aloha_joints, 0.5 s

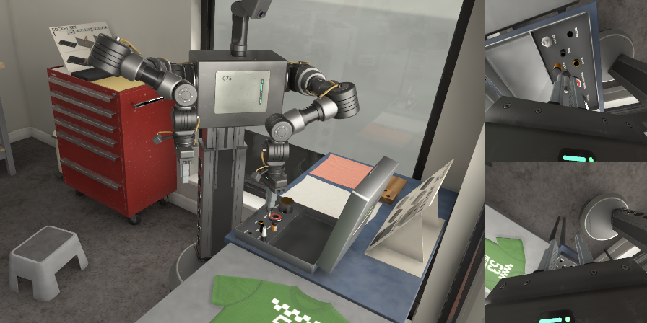R joints 123 38 -127 135 -62 8 90, 399 -269 233, 0 0 -100, -100 0 0, 34. L joints 96 2 -111 100 -69 3 108, 458 26 130, 0 0 -100, -98 -18 0, 11. Torso joints 782. Base. Camera 1596 -469 916, -84 28 -45, 29 96 7
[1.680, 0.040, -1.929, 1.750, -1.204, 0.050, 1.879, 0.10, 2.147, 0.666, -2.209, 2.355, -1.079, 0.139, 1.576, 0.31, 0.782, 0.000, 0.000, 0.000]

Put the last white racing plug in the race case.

[1.648, -0.191, -1.980, 1.415, -1.165, 0.141, 1.693, 0.06, 2.147, 0.663, -2.208, 2.354, -1.079, 0.140, 1.578, 0.31, 0.782, 0.000, 0.000, -0.001]
